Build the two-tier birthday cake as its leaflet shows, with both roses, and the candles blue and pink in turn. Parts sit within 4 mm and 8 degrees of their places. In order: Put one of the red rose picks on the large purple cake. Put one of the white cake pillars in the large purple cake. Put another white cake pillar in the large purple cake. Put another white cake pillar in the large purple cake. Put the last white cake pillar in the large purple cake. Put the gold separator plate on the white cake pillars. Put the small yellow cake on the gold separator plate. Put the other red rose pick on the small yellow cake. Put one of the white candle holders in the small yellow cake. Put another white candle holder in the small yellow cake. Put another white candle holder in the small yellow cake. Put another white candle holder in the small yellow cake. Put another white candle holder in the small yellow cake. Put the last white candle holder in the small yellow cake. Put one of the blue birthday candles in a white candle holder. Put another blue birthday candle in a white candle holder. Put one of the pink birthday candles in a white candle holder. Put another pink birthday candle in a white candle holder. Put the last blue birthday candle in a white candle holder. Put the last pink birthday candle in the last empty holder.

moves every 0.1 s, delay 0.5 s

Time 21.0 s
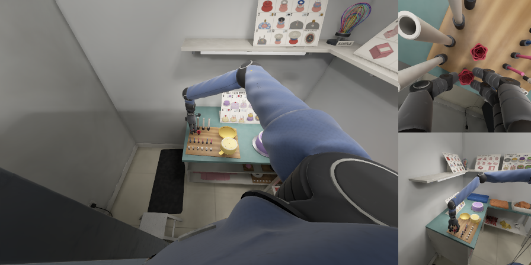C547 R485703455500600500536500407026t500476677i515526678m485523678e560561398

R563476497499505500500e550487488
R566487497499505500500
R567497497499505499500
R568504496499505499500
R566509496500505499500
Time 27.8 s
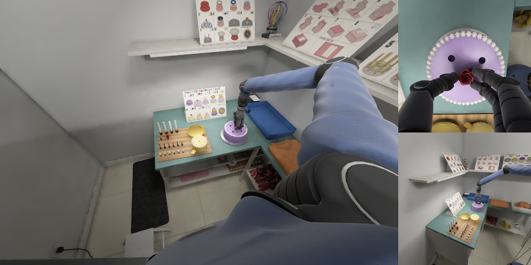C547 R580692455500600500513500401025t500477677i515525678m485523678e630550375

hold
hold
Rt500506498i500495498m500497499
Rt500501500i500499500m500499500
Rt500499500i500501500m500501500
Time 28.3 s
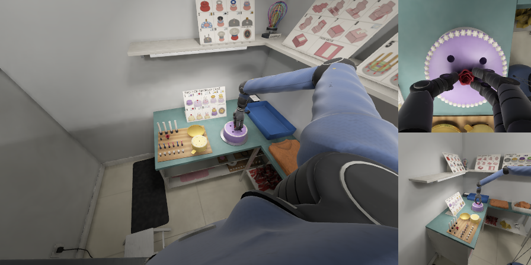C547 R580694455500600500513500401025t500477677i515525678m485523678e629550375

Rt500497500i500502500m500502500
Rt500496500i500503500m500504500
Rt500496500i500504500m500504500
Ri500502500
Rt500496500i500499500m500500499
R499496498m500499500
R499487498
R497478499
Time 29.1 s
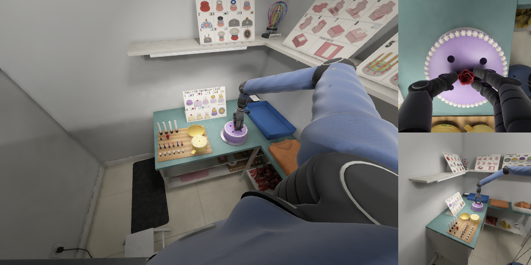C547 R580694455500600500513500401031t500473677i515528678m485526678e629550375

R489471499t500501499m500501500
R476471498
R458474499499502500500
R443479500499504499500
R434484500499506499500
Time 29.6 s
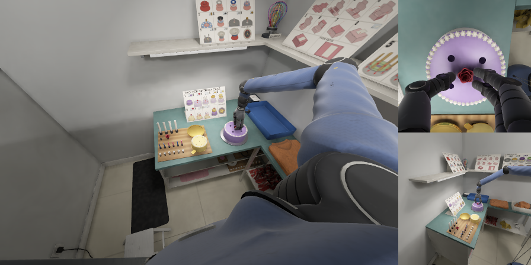C547 R580691455500600500513500401036t500469677i515528678m485527678e630550374

R432487500499508499500
R432489500499510499500
R431490500499512499500e448500525
R432491499498514500500e448501523
R431491500498516500500e447503522
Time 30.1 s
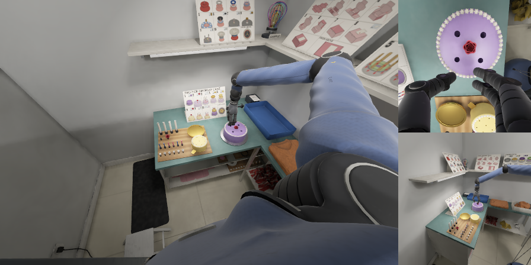C547 R561679455500600500509500400035t500470676i515528678m485528678e625546378

R432493500499517499500e445506520
R430494500499517499500e441508518
R432495499498517500500e443510516
R432494500498518500500e441510513
R431496500499518500500e439513510
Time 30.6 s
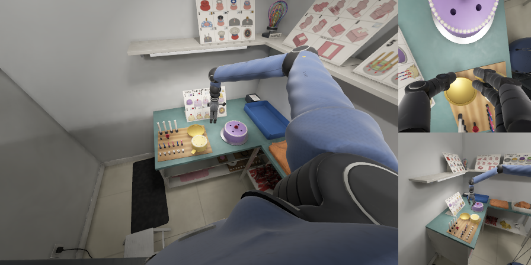C547 R526674455501600497488497401036t500470676i515528678m485528678e602545390

R432496500499517500500e436505508
R432496499499517500500e433500504
R432497499499517500500e433507501
R431497499499516500500e432513497
R432499500499514501500e431515494
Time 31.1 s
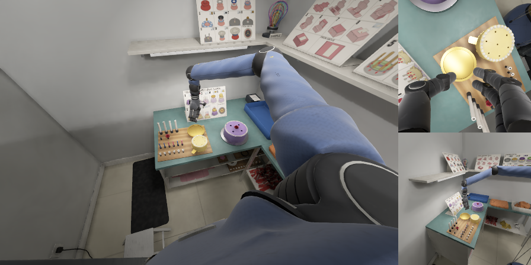C547 R491671456500600493457494410036t500470676i515528678m485528678e573546397

R431500500500512501500
R435500500500510500500
R439504497500508500500
R443503499501506501500
R452506499501504500500e426517471
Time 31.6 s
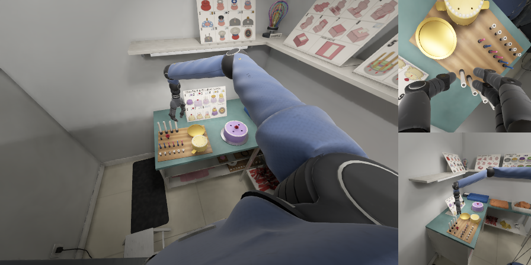C547 R455670456498600490432492427036t500470676i515528678m485528678e541548399

R459509499501502500500e426516466
R471509499e443515470
R486510498e465517479
R499509498
R502505497
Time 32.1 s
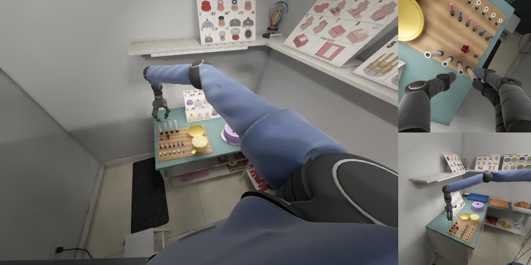C547 R422674457496599489422490439036t500470676i515528678m485528678e498558388

hold
hold
R502503495501501500500t500501500i500498500m500499500
R504508495t500504500i500495500m500496500
R505513495i500495500
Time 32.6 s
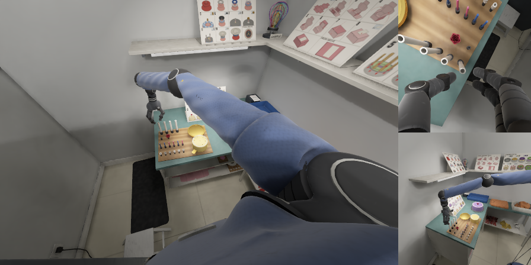C547 R414678458496599490421490439036t500470676i515528678m485528678e484562381

R503515495t500504500i500495500m500496500
R502514496t500504500i500495500m500496500
R501511496t500504500i500495500m500496500
R501505496t500504500i500495500m500496500
R502500496t500504500i500495500m500496500
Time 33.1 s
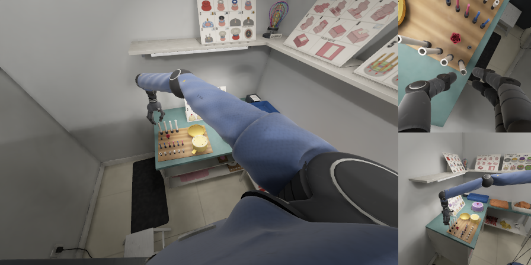C547 R414681457495599490421491440031t500472676i515525678m485526678e485563382

Rt500504500i500495500m500496500
Rt500504501i500495500m500496501
Rt500504501i500495500m500496501
Rt500499500i500499500m500495500
Rt500499499m500494499
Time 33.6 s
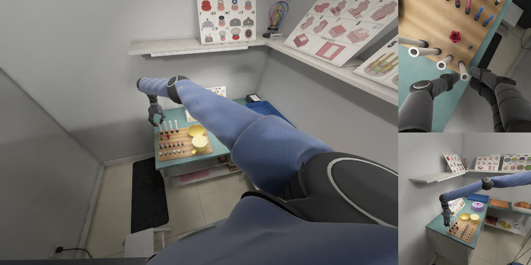C547 R414687457495599490421490440018t500479676i515517678m485520678e483569379

Rm500494499
Rm500495500
Rm500495500
Ri500498499m500501500
Rt500504499i500496498m500499499
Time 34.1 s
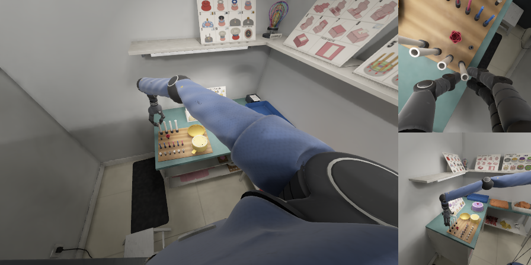C547 R414687457495599490421491440011t500481677i515514679m485515678e483568380

Rt500507498i500493498m500497498
R502497496t500509497i500493498m500495498
R502489496t500507497
R502479496t500507498i500491497m500497499
R503467496
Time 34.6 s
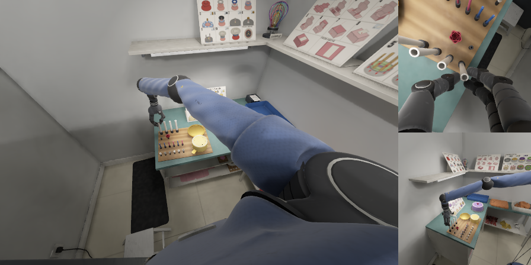C547 R414687457495599490421491440009t500480676i515513678m485510678e483568380

R504459495
R508446496i500490497m500499500
R513439496
R521434499e525456512
R527436498e527452509
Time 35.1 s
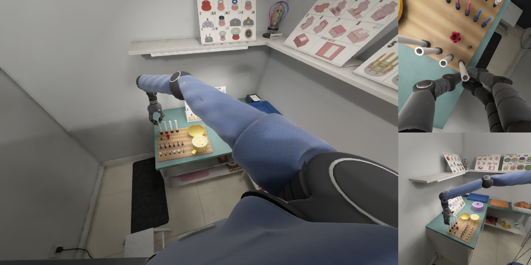C547 R414682457495599491421491440003t500483676i515514678m485505676e485565381

R534439499499500499500e530454507
R540443500e534455505
R546450500499499499500e537458503
R551452501e541461502
R555457501
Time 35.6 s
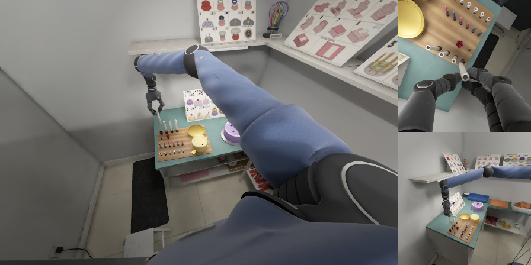C547 R420653457495600492421491440003t500483676i515513679m485504676e501544390

R558461501499499500500
R559467502
R562470502499499499500t500507498i500489496m500499500e543474495
R563475501e539473492
R564477501499499499500e542479492
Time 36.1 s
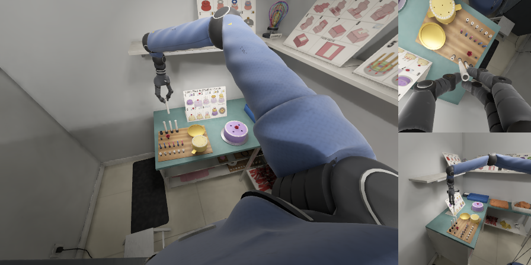C547 R442626458496600492421492439003t500483676i515513679m485504676e525518394

R566481501
R567484502499499500500
R568490502499499499500
R567493502499499499500
R566496501500499499500e541500490
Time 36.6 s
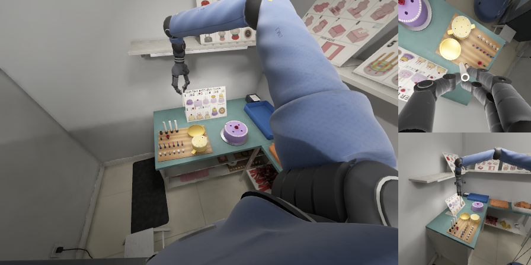C547 R474611460496600492422491438002t500483677i515513679m485503676e553503392

R566499501500499499500e539501489
R567502501500498499500e538506490
R567506501e536510491
R565512501e533511491
R564516501500499499500e532516492
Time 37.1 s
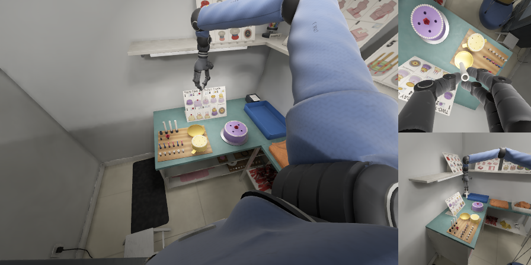C547 R512606462495599491424491436002t500483677i515513679m485503676e585499386

R563521501e531522493
R562526501e529524494
R559532501500499499500e524524495
R554537500e520523496
R547544499e515524498
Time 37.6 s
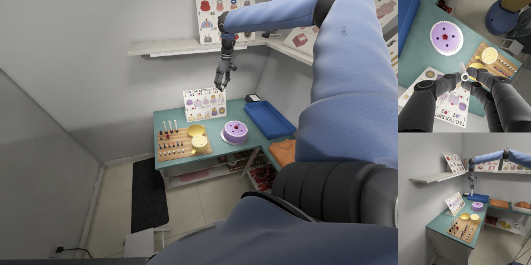C547 R546611464496599491425491434002t500483677i515513679m485503676e607503379

R541549500
R532554499
R524556499
R514550498501499500500e501533506
R507542498e500534506
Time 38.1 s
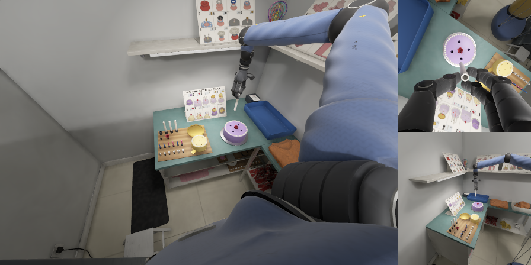C547 R573627465496599490426491434002t500483677i515513679m485503676e619512376

R502530498e501531504
R500520498e499525504
R499509498e497517504
hold
hold
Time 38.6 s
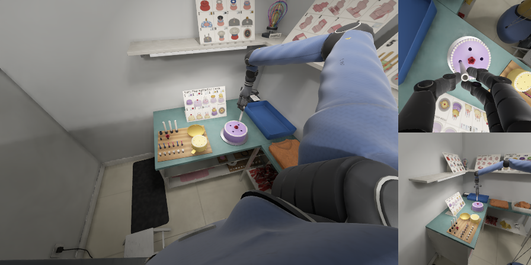C547 R587655465497599490426491433002t500483677i515513679m485503676e623526377

hold
hold
hold
R499500499
R498502499
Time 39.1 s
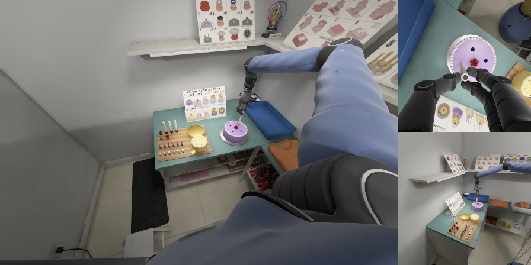C547 R587664465497599490426491433002t500483677i515513679m485503676e625536377

R498503498
R499503498e495509504
R500503498e497513503
R500503498e497513503
R500503498
R499503498
R499502498
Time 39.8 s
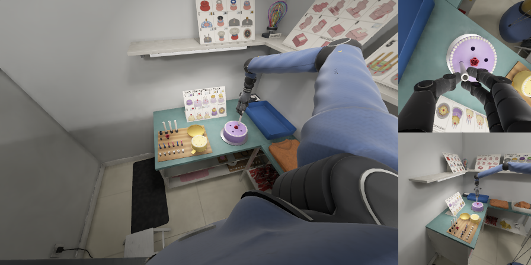C547 R587665466497599490426491433002t500483677i515513679m485503676e624537377

R499502498
R500503498
R500503498
hold
R499499498
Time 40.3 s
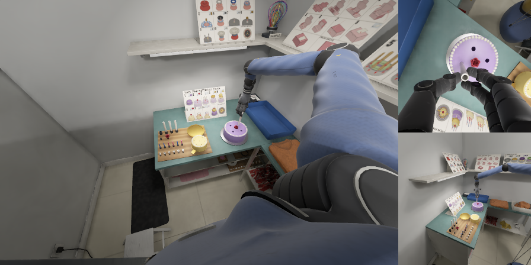C547 R587667466497599490426491433002t500483677i515513679m485503676e625540377

hold
hold
R500503498
R500509499t500505498i500491497m500501501
R500513499i500492497
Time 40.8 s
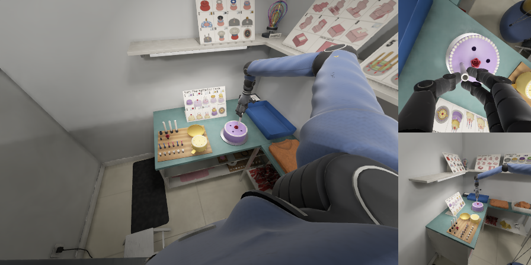C547 R587669466497599490426491433002t500483677i515513679m485503676e624541378

R499515499t500504498m500502500
R499517498
R499517498t500503498i500493497m500502500
R500516498e494519505
R500516498t500504499
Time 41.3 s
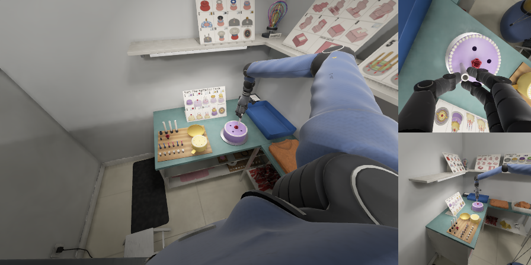C547 R587672466497599490426491433003t500483677i515513679m485503676e624542378

R500514497
R499511498t500504499
hold
Ri500494498
R500498498
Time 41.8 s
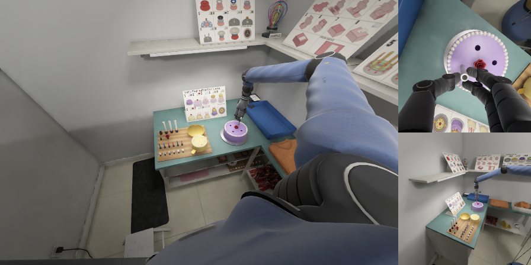C547 R587682466497599490426491433005t500482676i515513679m485505676e622547380

hold
hold
hold
R500497498t500502499i500497499
Rt500501500i500499500
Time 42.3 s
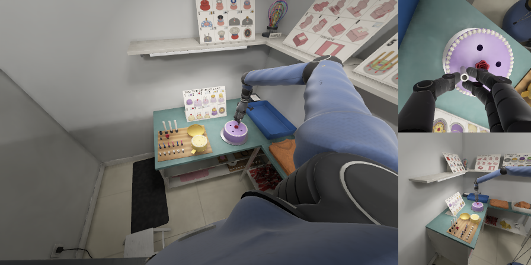C547 R587686466497599490426491433005t500482677i515513679m485505676e621550380

Rt500498500i500502500m500502500
R499497499t500497500i500503500m500503500
R499496499t500496500i500504500m500505500
R499494498t500493500i500509500m500513501
R500487498t500492499i500510499m500516501
R499479498t500496499m500514501
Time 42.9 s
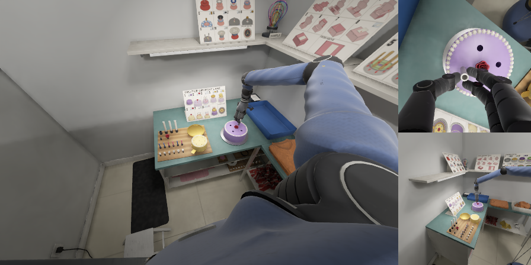C547 R587686466497599491426491433006t500482677i515514679m485505676e622550380

R493473499t500499500
R484472498m500504501
R467476498
R451483496499500500500
R439488497e468498518
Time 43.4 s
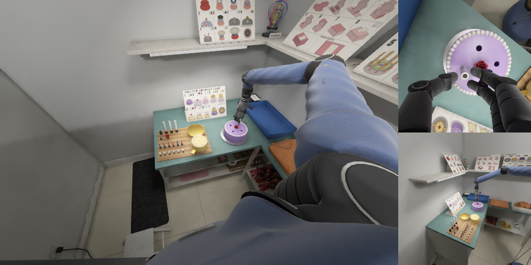C547 R587683466497600491426491433026t500473676i515523678m485519677e622549379

R434491497e465497520
R433492496500499500500e463498519
R433494495e460503518
R434494496500499500500e458504518
R433495496500499501500e454504517
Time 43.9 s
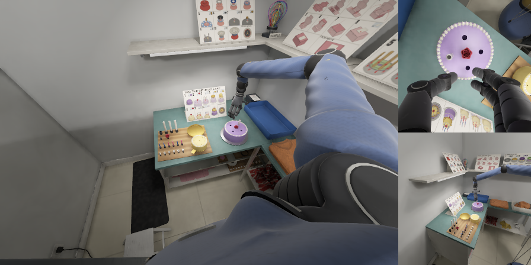C547 R571672465496599491426491433030t500473677i515526678m485525678e620545381

R432495496500498501500e454502517
R433497496
R434498496500499500500
R432497496500498500500
R432498496
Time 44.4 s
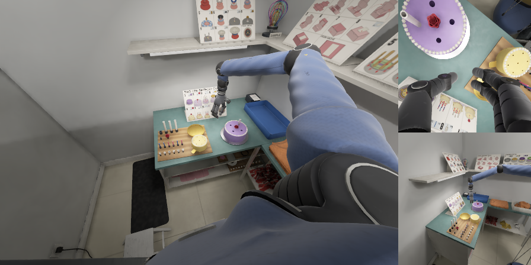C547 R533668464497599490427491432030t500473677i515526678m485525678e598543391

R433499496500498501500e443507509
R434499496e441505507
R432499496
R431500495501499500500
R433503495501498500500
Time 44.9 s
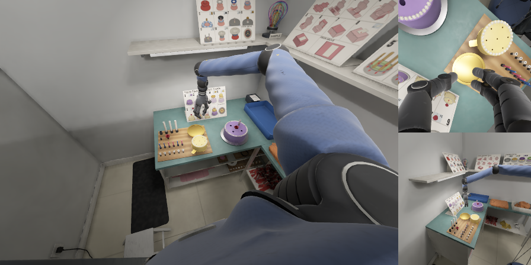C547 R502669462497599490429491430030t500473677i515526678m485525678e578545396

R432501496
R434503496500499500500
R435504496
R438505496
R447507496e429518478
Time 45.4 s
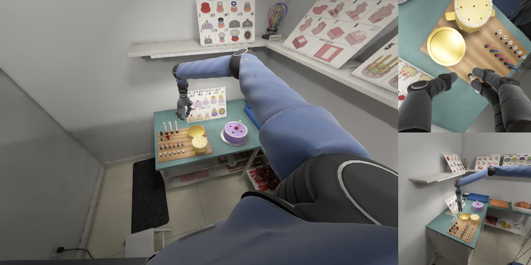C547 R464672461497599489432490428030t500473677i515526678m485525678e542550399

R459511496
R477512498
R491512497
R500509498
hold
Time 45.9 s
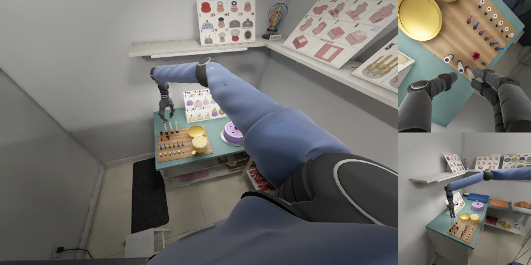C547 R432674460497599488432489427030t500473677i515526678m485525678e506557391

hold
hold
R501510495501499500500t500505500i500495500m500495500
R501520495
R502523495t500505500i500495500m500495500
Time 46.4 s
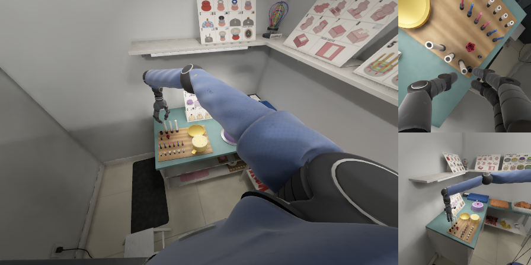C547 R426678460497599489432490427030t500473677i515526678m485525678e496560387

R500515496501500500500t500505500i500495500m500495500
R501507497t500505500i500495500m500495500
Rt500505500i500495500m500495500
Rt500505500i500495500m500495500
Rt500505500i500495500m500495500
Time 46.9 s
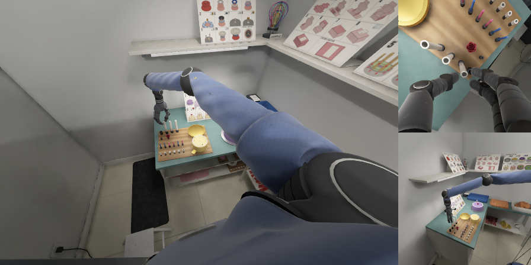C547 R425684459497599489433490426022t500477677i515522678m485521678e496563387

Rt500501500i500499500m500495500
Rm500495500
Ri500500499m500495500
Rt500504499i500497499m500499499
Rt500507497i500494498m500498498
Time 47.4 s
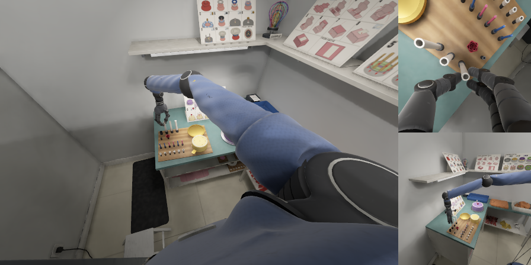C547 R425687459497599490433491426009t500484677i515516678m485515678e495566386

Rt500510496i500491497m500496497
hold
Ri500490497
hold
R502497496
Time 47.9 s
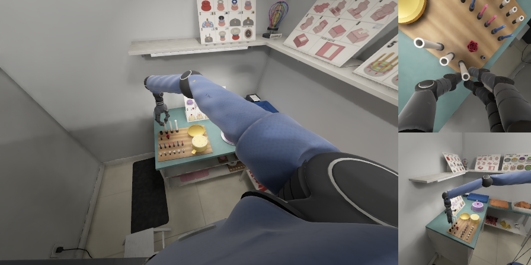C547 R425687459497599490433491426005t500485677i515516678m485509678e495566386

R502489496
R502479497
R501467498
R502457497
R506445497
R512437497500500499500e514456506
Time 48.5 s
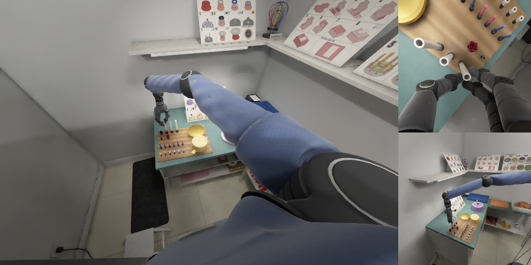C547 R426687459497599490433491426001t500487676i515516679m485505675e497565387

R521435498e519452505
R528435499e526447505
R539442499499499500500e534453505
R547448500
R556457500
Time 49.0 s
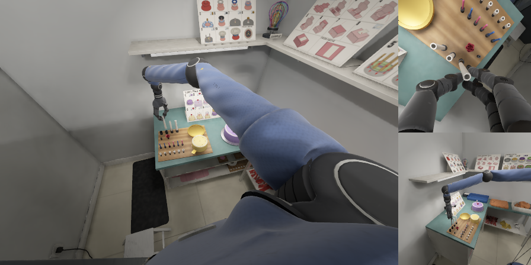C547 R427666459497600491433491426001t500487676i515516679m485505675e507547392

R560465500499499499500e547471501
R564473500499498499500e547470498
R566479500e549477497
R568486499
R569492499499499499500
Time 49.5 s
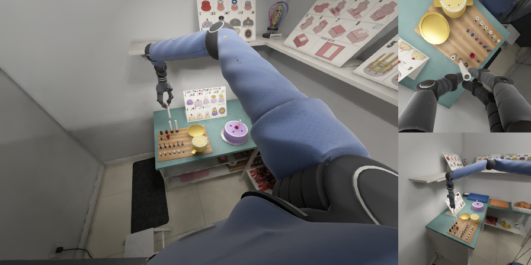C547 R443639460497600492434492426001t500487676i515516679m485505675e526526395

R569497500499498500500
R568501501499498500500e547501494
R568504500e544502493
R567508499499499499500e543505492
R567511499500498499500t500506498i500489496e543514493
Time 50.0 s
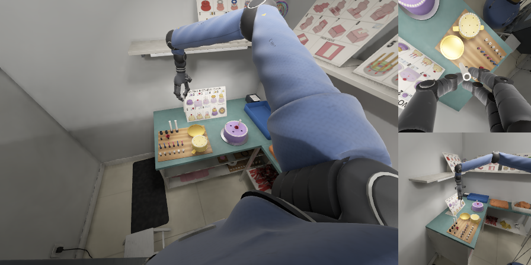C547 R475626460498600492435492424001t500487676i515516679m485505675e556512395

R567514499
R567518500
R565521500500499500500
R562525499
R560528499500499499500e526516492
